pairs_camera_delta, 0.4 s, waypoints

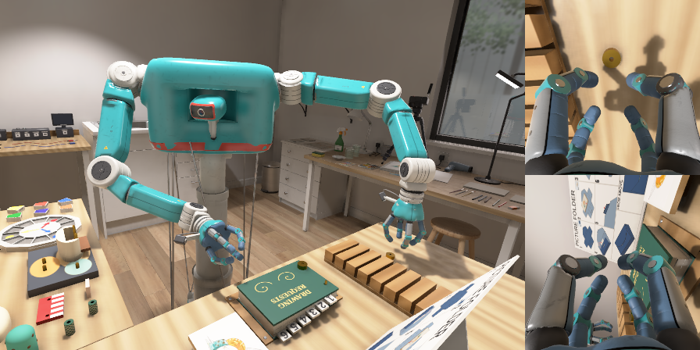R -64 181 669, 63 28 -72, 44 64 64, 20, tips 0 -17 123, 17 0 123, 0 17 123, -17 0 123. L 409 191 847, -5 95 29, 23 -27 93, 44, tips 0 28 123, 29 0 123, 0 -29 123, -29 0 123. Base. Camera 477, 5 -96 -29

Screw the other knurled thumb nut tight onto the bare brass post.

R: position x=+0 y=+0 z=+0 grip=-1 thumb thumb_x=+0 thumb_y=+0 thumb_z=+0 index index_x=+0 index_y=+0 index_z=+0 middle middle_x=+0 middle_y=+0 middle_z=-1 ring ring_x=+0 ring_y=+0 ring_z=+0 | L: position x=-3 y=+3 z=+6 rotation rx=-0.2 ry=-0.2 rz=-0.1 grip=+1 thumb thumb_x=+0 thumb_y=+0 thumb_z=+0 index index_x=+1 index_y=+0 index_z=+0 middle middle_x=+0 middle_y=+0 middle_z=+0 ring ring_x=+0 ring_y=+0 ring_z=+0 | base forward=+0 left=+0 turn_left=+0.0
